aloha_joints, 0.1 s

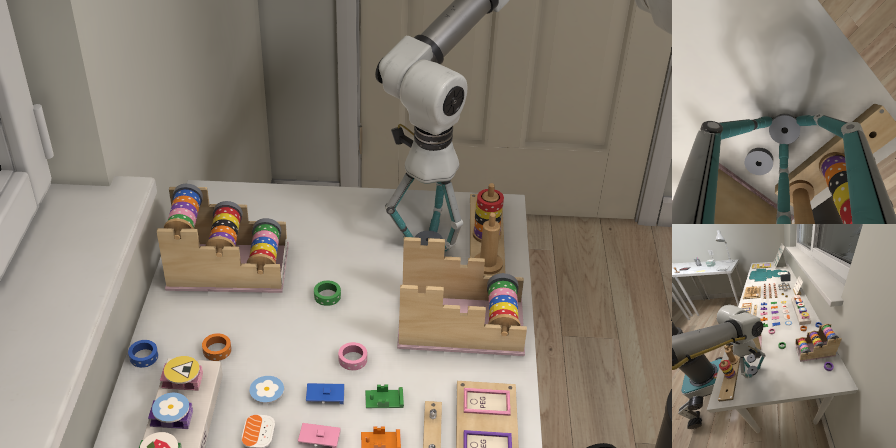R joints 68 78 -88 112 -104 71 37, 386 -352 12, 0 0 -100, -100 0 0, 41, tips 0 -26 199, 24 14 199, -23 13 199. Torso joints 325. Base. Camera 712 891 1115, -10 -76 -64, -99 15 -2
[1.184, 1.363, -1.543, 1.956, -1.824, 1.235, 0.640, 0.23, 0.000, -0.026, 0.199, 0.024, 0.014, 0.199, -0.023, 0.013, 0.199, 0.325, 0.000, 0.000, 0.000]

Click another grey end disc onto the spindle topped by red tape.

[1.207, 1.380, -1.524, 1.978, -1.802, 1.269, 0.636, 0.14, 0.000, -0.006, 0.192, -0.003, -0.001, 0.189, 0.002, -0.001, 0.190, 0.325, 0.000, 0.000, 0.000]
